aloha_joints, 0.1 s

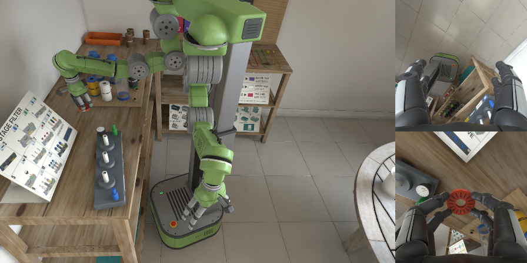R joints 9 -14 80 40 55 -144 117, 482 -267 158, -10 -2 -99, 35 -94 -2, 39, tips 19 -28 146, 18 27 146, -18 26 145, -18 -27 146. L joints 73 -43 95 65 107 163 -134, 180 511 222, 0 0 -100, 98 20 0, 126, tips 18 74 147, 18 -74 147, -18 -74 147, -18 74 147. Torso joints 835. Base. Camera 431 861 965, -35 -65 -68, -91 41 8
[1.267, -0.744, 1.660, 1.138, 1.867, 2.840, -2.345, 1.00, 0.018, 0.074, 0.147, 0.018, -0.074, 0.147, -0.018, -0.074, 0.147, -0.018, 0.074, 0.147, 0.152, -0.245, 1.391, 0.695, 0.959, -2.515, 2.040, 0.31, 0.019, -0.028, 0.146, 0.018, 0.027, 0.146, -0.018, 0.026, 0.145, -0.018, -0.027, 0.146, 0.835, 0.000, 0.000, 0.000]

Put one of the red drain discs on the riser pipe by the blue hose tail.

[1.267, -0.744, 1.660, 1.138, 1.868, 2.840, -2.346, 1.00, 0.018, 0.074, 0.147, 0.018, -0.074, 0.147, -0.018, -0.074, 0.147, -0.018, 0.074, 0.147, 0.028, -0.286, 1.423, 0.684, 0.944, -2.473, 2.103, 0.19, 0.019, -0.017, 0.144, 0.018, 0.010, 0.141, -0.018, 0.011, 0.141, -0.018, -0.010, 0.141, 0.835, 0.000, 0.000, 0.000]
